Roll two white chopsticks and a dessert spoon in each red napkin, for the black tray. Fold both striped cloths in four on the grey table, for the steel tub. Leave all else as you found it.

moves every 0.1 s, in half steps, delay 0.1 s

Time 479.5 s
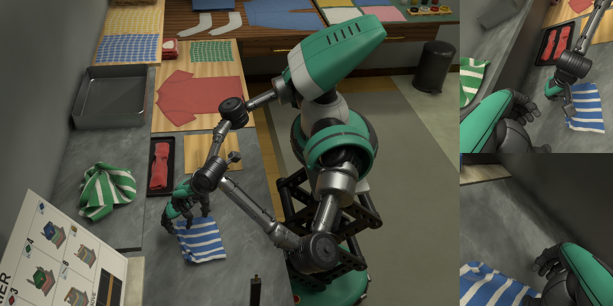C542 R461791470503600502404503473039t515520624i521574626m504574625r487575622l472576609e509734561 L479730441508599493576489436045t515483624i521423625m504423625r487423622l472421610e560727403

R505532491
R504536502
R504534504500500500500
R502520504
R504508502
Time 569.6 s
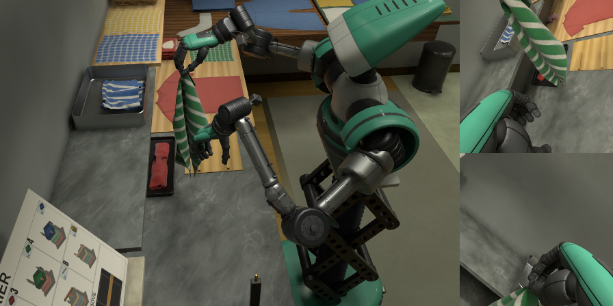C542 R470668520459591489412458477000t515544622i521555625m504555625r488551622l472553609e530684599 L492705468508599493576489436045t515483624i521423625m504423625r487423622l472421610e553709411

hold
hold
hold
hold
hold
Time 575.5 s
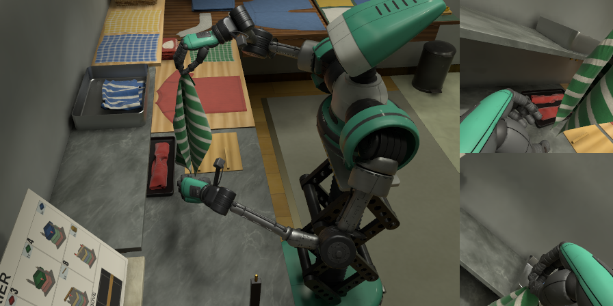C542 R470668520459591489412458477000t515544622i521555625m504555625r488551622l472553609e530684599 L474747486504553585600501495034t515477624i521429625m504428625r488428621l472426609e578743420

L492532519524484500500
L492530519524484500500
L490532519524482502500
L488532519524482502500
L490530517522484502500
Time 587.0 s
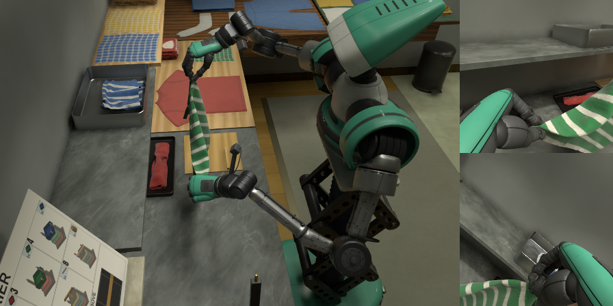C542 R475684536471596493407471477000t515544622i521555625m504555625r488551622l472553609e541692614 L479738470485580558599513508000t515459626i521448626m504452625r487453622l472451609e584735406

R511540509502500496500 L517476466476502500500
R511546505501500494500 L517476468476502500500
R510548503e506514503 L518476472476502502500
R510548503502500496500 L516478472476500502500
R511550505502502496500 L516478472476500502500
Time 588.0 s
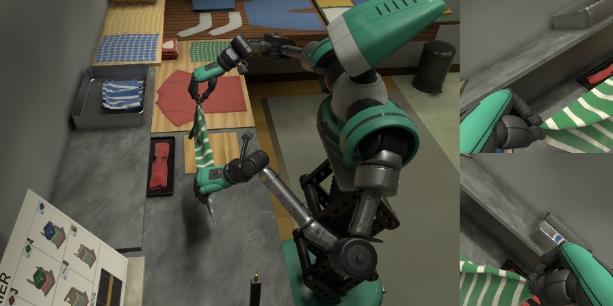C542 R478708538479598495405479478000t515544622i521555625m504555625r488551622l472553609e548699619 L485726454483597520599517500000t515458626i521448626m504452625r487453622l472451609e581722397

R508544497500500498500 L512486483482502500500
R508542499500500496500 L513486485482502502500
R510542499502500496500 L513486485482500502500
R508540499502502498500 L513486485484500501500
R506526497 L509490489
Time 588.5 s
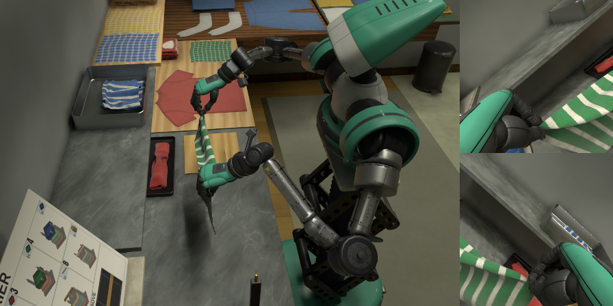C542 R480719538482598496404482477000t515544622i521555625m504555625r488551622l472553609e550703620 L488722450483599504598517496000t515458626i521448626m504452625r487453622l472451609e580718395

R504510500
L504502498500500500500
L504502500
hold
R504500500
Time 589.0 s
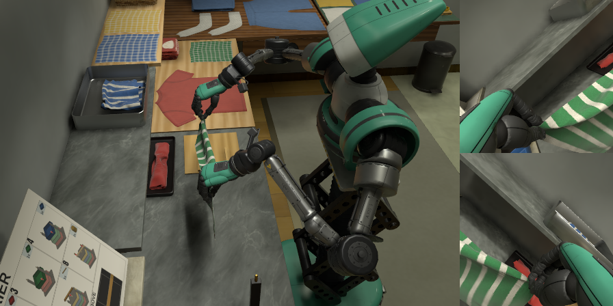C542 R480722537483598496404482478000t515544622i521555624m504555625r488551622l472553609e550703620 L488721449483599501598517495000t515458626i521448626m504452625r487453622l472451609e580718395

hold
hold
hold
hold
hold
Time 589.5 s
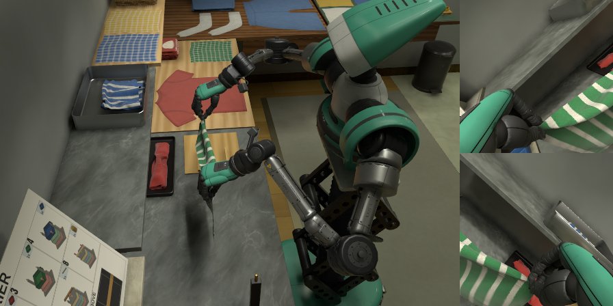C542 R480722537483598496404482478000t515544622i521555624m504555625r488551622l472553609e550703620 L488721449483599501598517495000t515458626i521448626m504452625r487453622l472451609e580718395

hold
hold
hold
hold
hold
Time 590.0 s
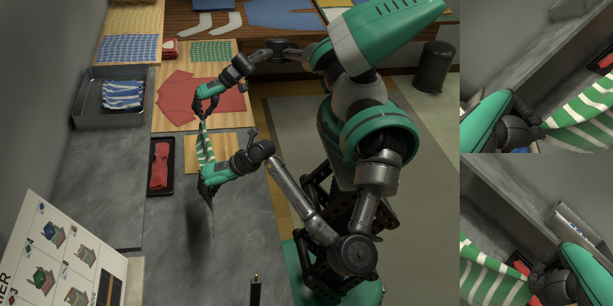C542 R480722537483598496404482478000t515544622i521555624m504555625r488551622l472553609e550703620 L488721449483599501598517495000t515458626i521448626m504452625r487453622l472451609e580718395

hold
hold
hold
R514506503500500496500 L514508499500500498500
R524512504501500494500 L524514500499500494500
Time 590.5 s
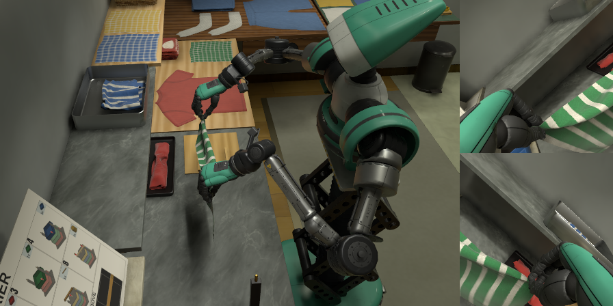C542 R480722537483598496404482478000t515544622i521555624m504555625r488551622l472553609e550703620 L488721449483599501598517495000t515458626i521448626m504452625r487453622l472451609e580718395

R531516505501500494500 L530516499499500494500
R533516505501500494500 L530514499499500494500
R531516505501500494500 L530516499499500492500
R531516505501500494500e500498500 L530516499499500492500
R529518505501500494500 L530516499499500494500
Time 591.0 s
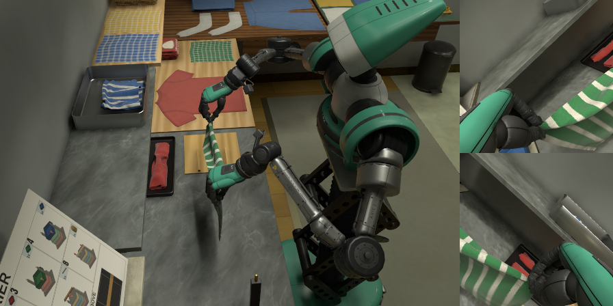C542 R487725538488599497403488478000t515544622i521555624m504555625r488551622l472553609e553703622 L495725449489599501599511495000t515458626i521448626m504452625r487453622l472451609e583717393

R529516505501500494500 L528516499499500494500
R530518503501500492500 L528516499499500492500
R530516503501500492500 L530514499499500492500
R531516505501500494500 L530516499499500494500
R531516505501500494500 L530516499499500494500
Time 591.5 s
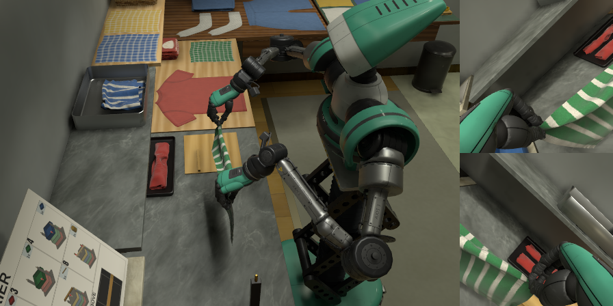C542 R495730539495600499403495478000t515545622i521554624m504555625r488551622l472553609e555702624 L502729449495600500600505495000t515458626i521448626m504452625r487453622l472451609e587716392

R531516505503500494500 L530516499501500494500
R529516505503500494500 L528514497501500494500
R518510502 L520510498500500496500
R508504501500500498500
hold
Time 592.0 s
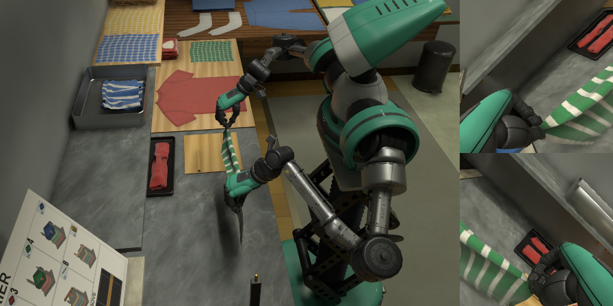C542 R501733541500600501403500478000t515545622i521554624m504555625r488551622l472553609e558702626 L508732449500600500600500495000t515458626i521448626m504452625r487453622l472451609e592714390

hold
hold
hold
L504502498
L504502496
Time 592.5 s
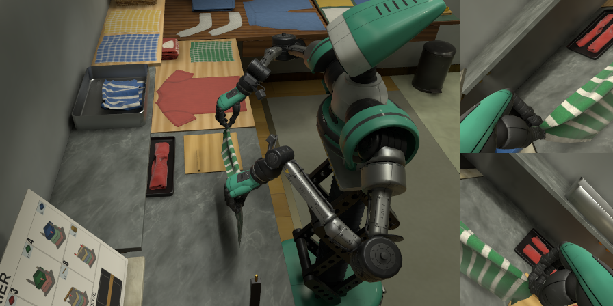C542 R501733541500600500403500478000t515545622i521554624m504555625r488551622l472553609e558702626 L508733449500600500600500495000t515458626i521448626m504452625r487453622l472451609e591714390

hold
hold
hold
hold
hold
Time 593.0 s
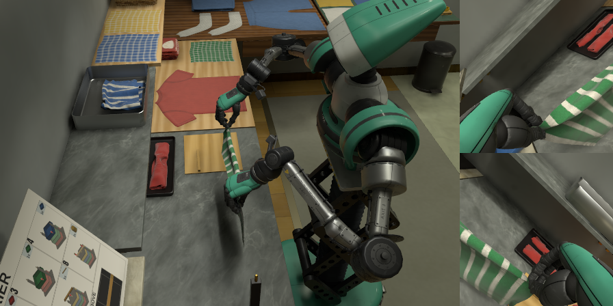C542 R501733541500600500403500478000t515545622i521554624m504555625r488551622l472553609e558702626 L508733449500600500600500495000t515458626i521448626m504452625r487453622l472451609e592714390

hold
hold
hold
hold
hold
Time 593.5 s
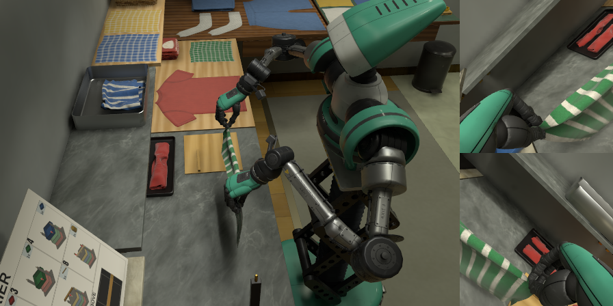C542 R501733541500600500403500478000t515545622i521554624m504555625r488551622l472553609e558702626 L508733449500600500600500495000t515458626i521448626m504452625r487453622l472451609e592714390

hold
hold
hold
hold
hold
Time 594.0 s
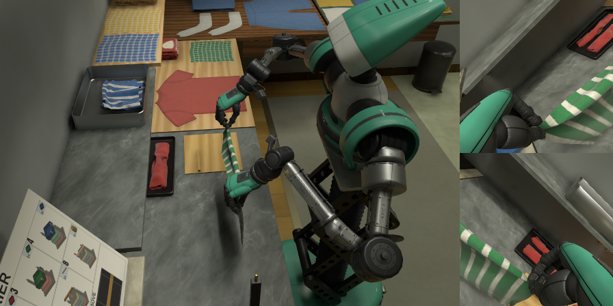C542 R501733541500600500403500478000t515545622i521554624m504555625r488551622l472553609e558702626 L508733449500600500600500495000t515458626i521448626m504452625r487453622l472451609e592714390

hold
hold
hold
hold
hold
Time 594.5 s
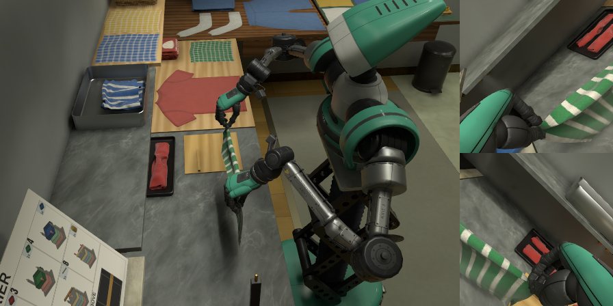C542 R501733541500600500403500478000t515545622i521554624m504555625r488551622l472553609e558702626 L508733449500600500600500495000t515458626i521448626m504452625r487453622l472451609e592714390

hold
hold
hold
R496512500 L498512496
R488524501 L489524495
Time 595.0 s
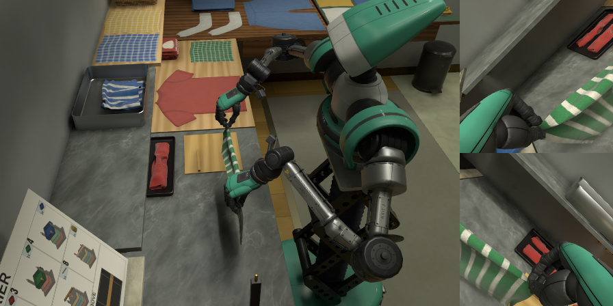C542 R501734541500600500403500478000t515545622i521554624m504555625r488551622l472553609e558703626 L507733449500600500600500495000t515458626i521448626m504452625r487453622l472451609e592714390

R484528501 L488530495
R484528501 L486528497
R482526500 L484524495
R480524500 L482522496
R478522500 L478522496
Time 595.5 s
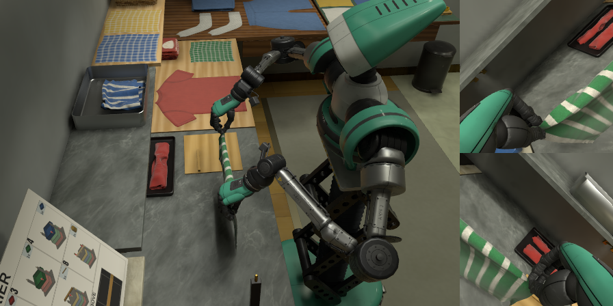C542 R495741541500600500403500478000t515545622i521554624m504555625r488551622l472553609e557705625 L502740448501600500600499495000t515458626i521448626m504452625r487453622l472451609e590717392

R478522500 L478522496
R478522500 L478522496
R478522498 L478522496
R478520498 L478522496
R478520500 L480522496
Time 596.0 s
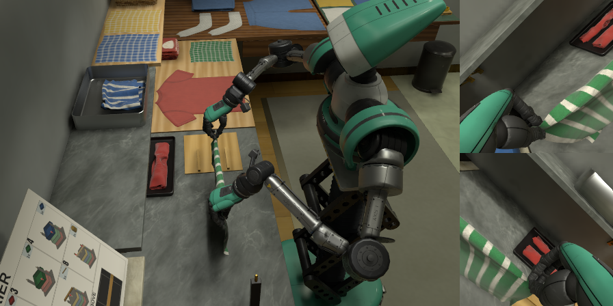C542 R489746540500600501403500477000t515545622i521554624m504555625r488551622l472553609e556708623 L496745447501600500600499495000t515458626i521448626m504452625r487453622l472451609e588720394

R478522500 L480522496
R478522500 L478520496
R478524500 L478522496
R478524498 L480524496
R480524498 L480524498
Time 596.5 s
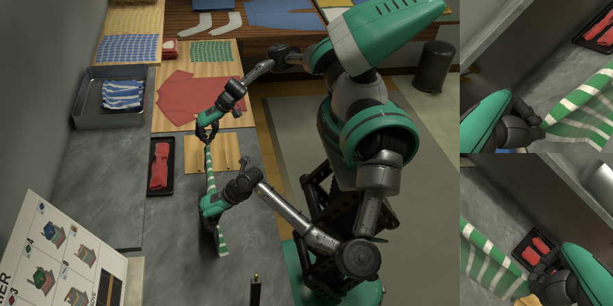C542 R482752540500600500403500478000t515545622i521554624m504555625r488551622l472553609e554710620 L489751447501600500600499495000t515458626i521448626m504452625r487453622l472451609e585724397

R478522498 L480524496
R478524500 L480524496
R478524500 L480524496
R480524498e480508478 L478522498
R480524498 L478524498
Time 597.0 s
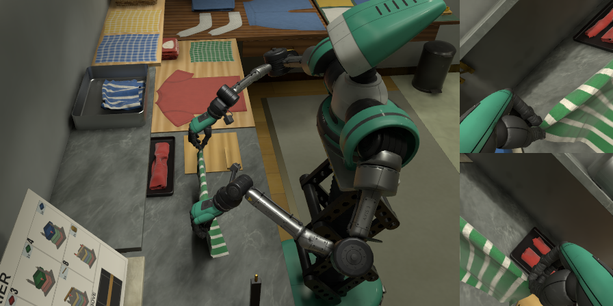C542 R476758539500600500403500477000t515545622i521554624m504555625r488551622l472553609e552713617 L483757446501600500600499494000t515458626i521448626m504452625r487453622l472451609e582726400

R478522500 L478524498
R480524500 L480524498
R480524498 L480524496500498502500
R478524498 L480524496
R478524498 L480524498
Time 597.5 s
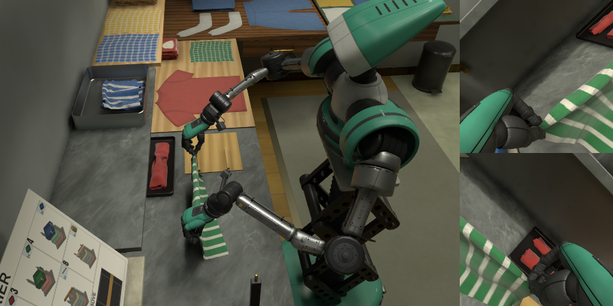C542 R469764538500600501403500477000t515545622i521554624m504555625r488551622l472553609e549715613 L476764445500600500600500495000t515458626i521448626m504452625r487453622l472451609e578729404

R480524500 L478524500
R480524498 L478522498
R478524500 L480522496
R480526500 L480524496
R480526500 L480528498
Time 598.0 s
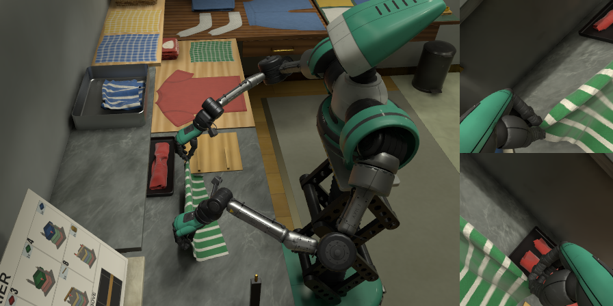C542 R462771538500600500403500477000t515545622i521554624m504555625r488551622l472553609e546718608 L469771444501600500600499495000t515458626i521448626m504452625r487453622l472451609e574731408

R482528498 L480528498
R480528498 L482528498
R482528498 L482526498
R480526500 L480526498
R480526500 L480526498
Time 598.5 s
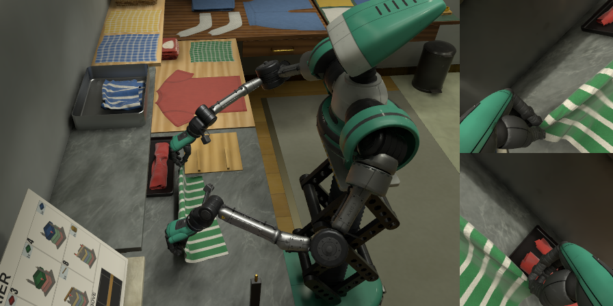C542 R456778537500600501403500477000t515545622i521554624m504555625r488551622l472553609e544720604 L463777444501600500600499495000t515458626i521448626m504452625r487453622l472451609e571732412

R480526500 L480528498
R482528498 L482528498
R484526499 L484524497
R492516499 L490514499
hold
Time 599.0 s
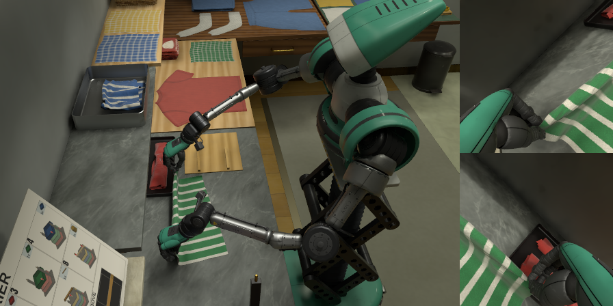C542 R450785537500600501403500477000t515545622i521554624m504555625r488551622l472553609e542722598 L457784444501600500600499495000t515458626i521448626m504452625r487453622l472451609e566733417

L504500500
hold
hold
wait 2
L504500502
hold
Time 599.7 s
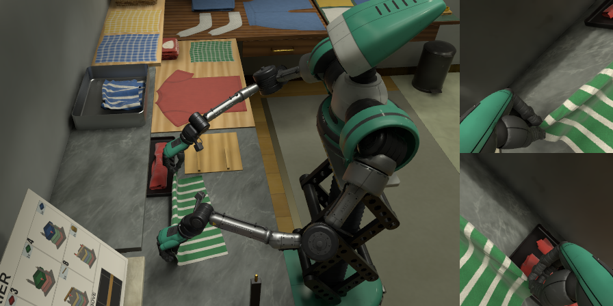C542 R450785537500600500403500477000t515545622i521554624m504555625r488551622l472553609e542723598 L457784444500600500600500495000t515458626i521448626m504452625r487453622l472451609e566733417

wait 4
R514488501496500500500 L516480503e490490499
R526476500494500501500 L529458505502500502500
R532470501492502499500 L535446507
R534470501492502499500 L537448509500500502500
R532470499494500499500e499488510 L535448509500500502500
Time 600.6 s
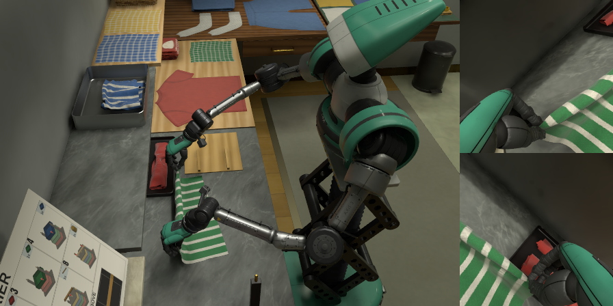C542 R454781537500600497402499478000t515545622i521554624m504555625r488551622l472553609e544722602 L461777445499600501600501495000t515458626i521448626m504452625r487453622l472451609e569732413

R532472499494500499500 L535450507500500502500
R530472499494500499500 L533450507
R532472499492500499500 L535450507500502502500
R532470499492502499500 L535450507
R530472499492502499500 L533450507500500502500
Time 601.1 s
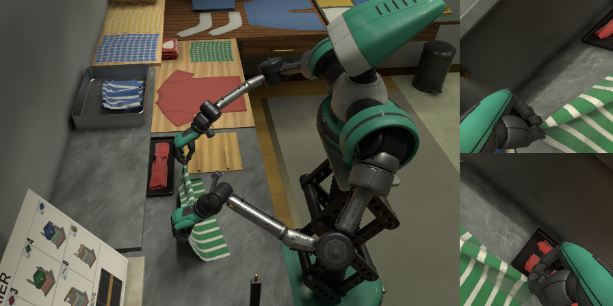C542 R463772536501599489402499479000t515545622i521554624m504555625r488551622l472553609e549719611 L470762447497600500600504494000t515458626i521448626m504452625r487453622l472451609e575729406

R522478498492500499500 L525448506500500502500
R514484497490502499500l500499500 L516448505500500502500
R512488495488502497500 L511444505500500504500
R512488495488502497500 L509444505500500504500
R512486497488500499500 L511446505500500504500
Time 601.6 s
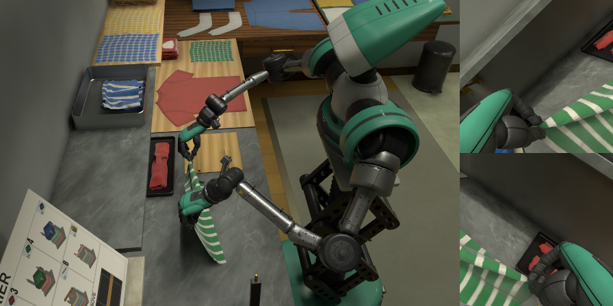C542 R467767535502598481402498480000t515544622i521554624m504555625r488551622l472553609e551718613 L474749448494600501600506495000t515458626i521448626m504452625r487453622l472451609e575726403

R512486497488500499500 L512446505500500504500
R512488495488502499500 L512446505
R512488495488502499500 L511444505500500504500
R512488495488502499500 L511446507500502504500
R512486495488502499500 L511446505500502504500
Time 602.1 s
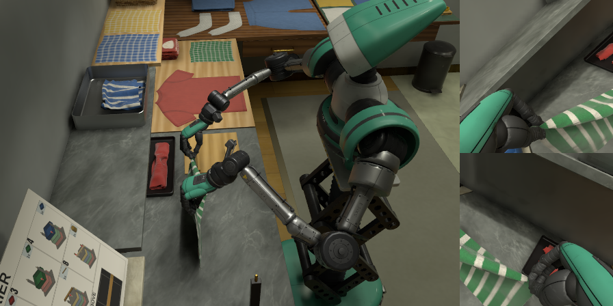C542 R469763533503595469402497482000t515544622i521554624m504555625r488551622l472553609e554717616 L476732450490599501599510495000t515458626i521448626m504452625r487453622l472451609e571722402

R512488495488502499500 L511446505500500504500
R510488495488502497500 L511446507500500504500
R509492489486502497500 L507446509500500504500
R507498483484502497500 L503446512501500506500
R506500481484502497500 L503448514501500506500e465480513
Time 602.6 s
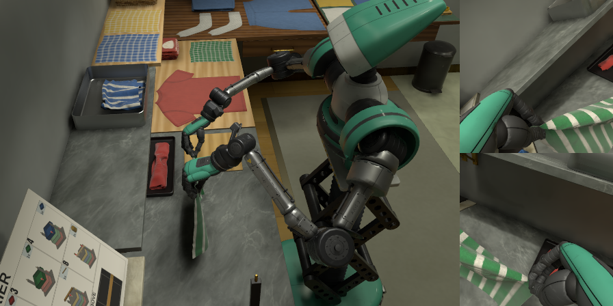C542 R471760531504591459401497484000t515544622i521554624m504555625r488551622l472553609e555717618 L478719452487599501599513494000t515458626i521448626m504452625r487453622l472451609e568719403

R504500480482502500500 L503448514501500506500
R506500479482502500500 L503448514501500506500
R506500479482504498500 L503448514501502506500
R506500479482504498500 L503448514501502506500
R504500480482502498500 L501448514501500506500
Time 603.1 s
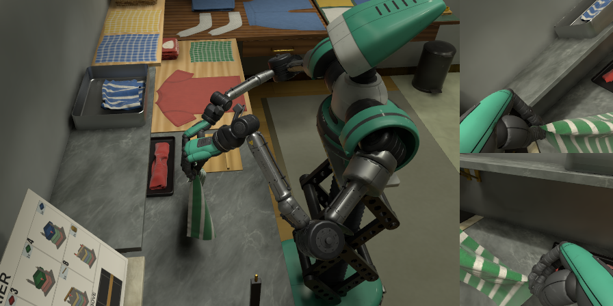C542 R471759525505583445401497486000t515544622i521554624m504555625r488551622l472553609e557720617 L478705456481598502598519494000t515458626i521448626m504452625r487453622l472451609e561714405

R504500480482502500500 L501448516501500506500
R506500477482502500500 L501448516501500506500
R505500471482504498500 L502452518501500508500
R507502467480504496500e486518473 L500456518501500508500
R507500463478504498500 L500458520501502508500
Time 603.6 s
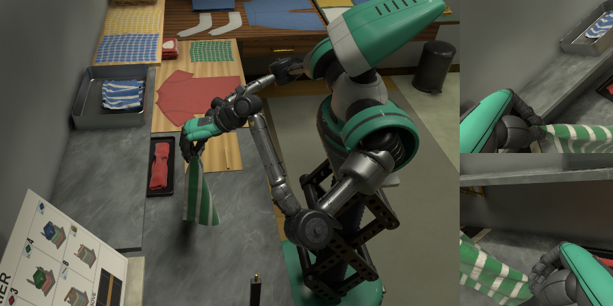C542 R472758518505573432401496489000t515544622i521554624m504555625r488551622l472553609e558724615 L477690460476597502597524494000t515458626i521448626m504452625r487453622l472451609e554709409

R505500463478502498500 L500460522501502508500
R505500461478502498500 L500460522501500508500
R505500463478504498500 L500458522501500508500
R506500461478504498500 L500458522501500508500
R506500461478504498500 L500460522501500508500
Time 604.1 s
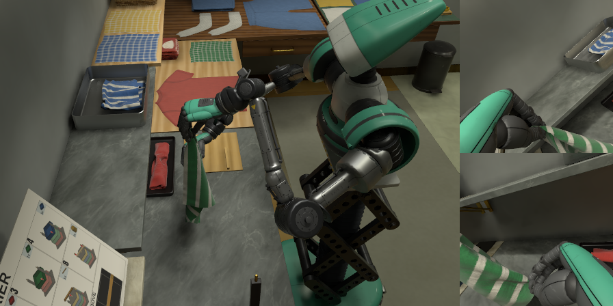C542 R472758507504557418400497493000t515544623i521554624m504555625r488551622l472553609e558729610 L476679466469595503595531493000t515459626i521448626m504452625r487453622l472451609e548703413

R506500461478504498500 L498468524501502508500
R506500459476504496500 L498476526501502508500
R506502455476502496500 L498480526501500508500
R508500455476502498500 L498480526501500508500
R508500455476504498500 L499482528501502508500
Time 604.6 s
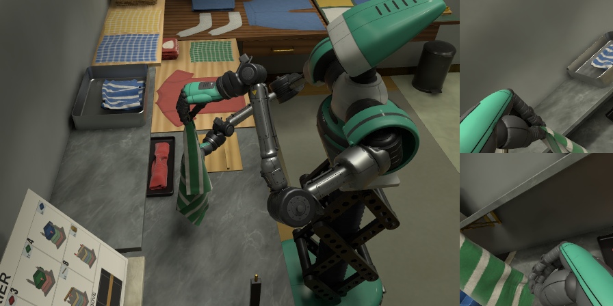C542 R472757496504538408400499496000t515544623i521554624m504555625r488551622l472553609e558736602 L474671472463593503593537493000t515459626i521448626m504452625r487453622l472451609e544699418

R510500459478504496500 L498482526501502508500
R510498473 L501488516501500506500
R507498489496500500500t501504499
hold
hold
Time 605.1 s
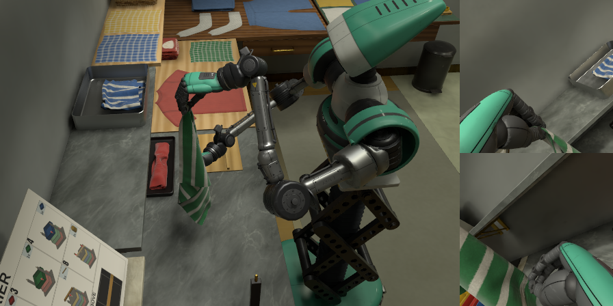C542 R472756488503524403400500497000t515544623i521554624m504555625r488551622l472553609e557739597 L473667477458591504590542492000t515459626i521448626m504452625r487453622l472451609e542697421

R510496497r500499500
hold
hold
hold
hold
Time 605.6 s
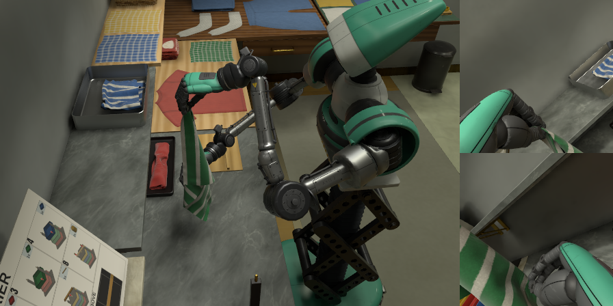C542 R472756489502524403400500497000t515544623i521555625m504555625r488550622l472553609e557739597 L473667477458591504590542492000t515459626i521448626m504452625r487453622l472451609e542697421

hold
hold
hold
hold
hold
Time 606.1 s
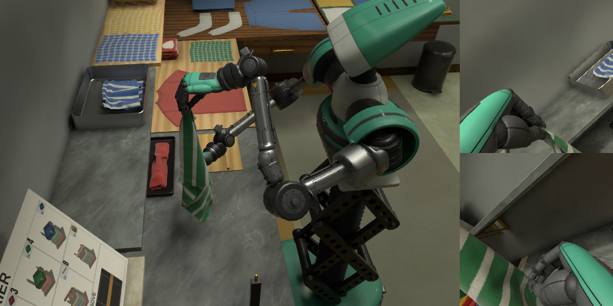C542 R472756489502524403400500497000t515544623i521555625m504555625r488550622l472553609e557739597 L473667477458591504590542492000t515459626i521448626m504452625r487453622l472451609e542697421

hold
hold
hold
hold
hold
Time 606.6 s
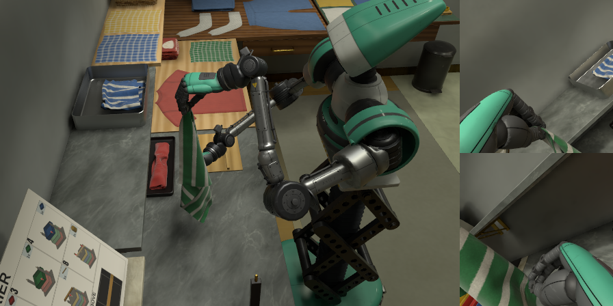C542 R472756489502524403400500497000t515544623i521555625m504555625r488550622l472553609e557739597 L473667477458591504590542492000t515459626i521448626m504452625r487453622l472451609e542697421

hold
hold
hold
hold
hold
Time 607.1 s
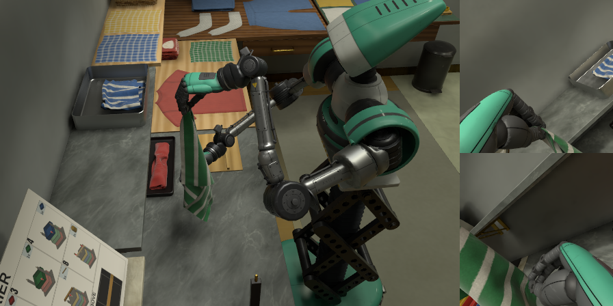C542 R472756489502524403400500497000t515544623i521555625m504555625r488550622l472553609e557739597 L473667477458591504590542492000t515459626i521448626m504452625r487453622l472451609e542697421

hold
hold
Rt501503499r500501500l500501500
R510496499t500496500i500502500m500503499r500506500l500506500
Rt500488501i500507501m500507500r500511500l500508500
Rt500485502i500509501m500509501r500508499l500511500
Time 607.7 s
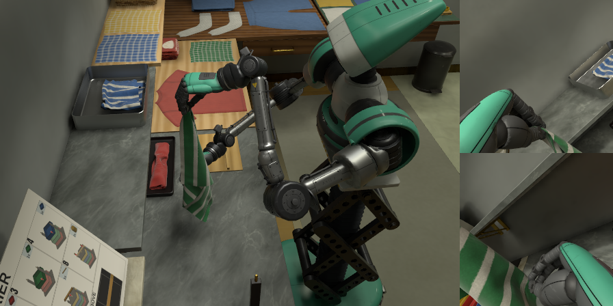C542 R472756489502524403400500497000t515543623i521556625m504556625r488553621l472556609e557739598 L473667477458591504590542492000t515459626i521448626m504452625r487453622l472451609e542697421

Rm500507501r500509500l500509500
hold
Rt500498500l500503500
hold
hold
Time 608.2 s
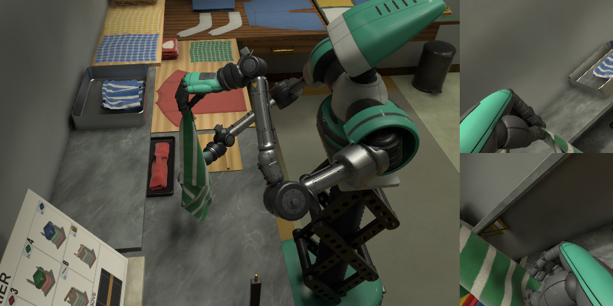C542 R472756489502524403400500497020t515529625i521564626m504564625r488564621l472566609e557739598 L473667477458591504590542492000t515459626i521448626m504452625r487453622l472451609e542697421

hold
hold
hold
hold
R509494509t500499500i500502500m500501500r500502500l500501500
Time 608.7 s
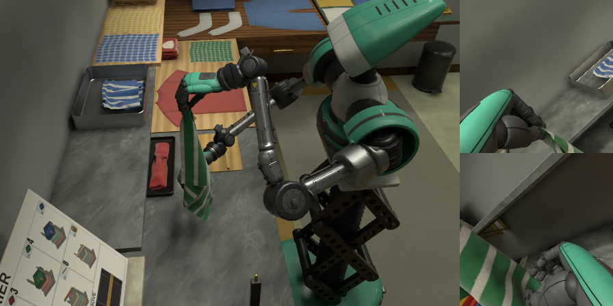C542 R472756489502524403400500497020t515529624i521564626m504564625r488564621l472567609e557739598 L473667477458591504590542492000t515459626i521448626m504452625r487453622l472451609e542697421

R508492521t500498500m500502500l500502500
R509488527i500502500r500502500e465450529
R510486525498500500500t500498500i500502500m500502500r500502500l500502500e451430535
R508488525t500498500i500502500m500502500r500502500l500502500e441410534
R509492527t500498500i500502500r500502500l500502500e446416525
